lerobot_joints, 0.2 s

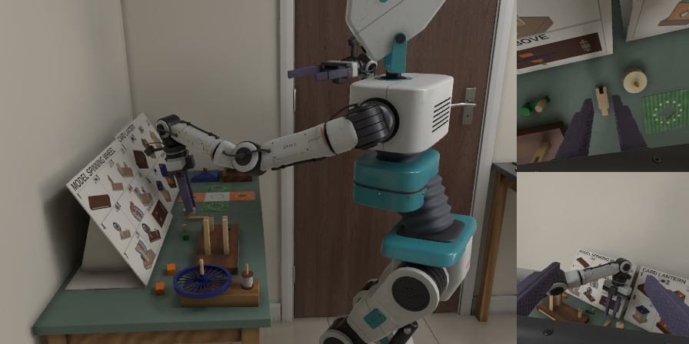R joints 48 36 -10 144 -101 65 19, 361 -23 1191, 41 91 -7, 91 -41 -2, 128. L joints 66 15 -20 41 31 -113 -144, 590 289 810, -15 -9 -98, 53 -85 0, 29. Torso joints 288. Base. Camera -361 1276 1354, 54 -78 -31, -82 -57 -2
{"right_j1.pos": 47.9, "right_j2.pos": 35.9, "right_j3.pos": -10.3, "right_j4.pos": 143.8, "right_j5.pos": -100.7, "right_j6.pos": 64.6, "right_j7.pos": 19.0, "right_grip.pos": 100, "left_j1.pos": 66.0, "left_j2.pos": 14.6, "left_j3.pos": -19.9, "left_j4.pos": 41.4, "left_j5.pos": 31.0, "left_j6.pos": -112.8, "left_j7.pos": -144.3, "left_grip.pos": 23, "t1.pos": 288.0, "forward.pos": 0.0, "left.pos": 0.0, "turn_left.pos": 0.0}

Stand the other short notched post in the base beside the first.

{"right_j1.pos": 48.0, "right_j2.pos": 35.9, "right_j3.pos": -10.3, "right_j4.pos": 143.8, "right_j5.pos": -100.7, "right_j6.pos": 64.6, "right_j7.pos": 19.0, "right_grip.pos": 100, "left_j1.pos": 65.5, "left_j2.pos": 14.7, "left_j3.pos": -19.9, "left_j4.pos": 41.7, "left_j5.pos": 31.0, "left_j6.pos": -112.5, "left_j7.pos": -144.2, "left_grip.pos": 23, "t1.pos": 288.0, "forward.pos": -0.3, "left.pos": 0.0, "turn_left.pos": 0.0}
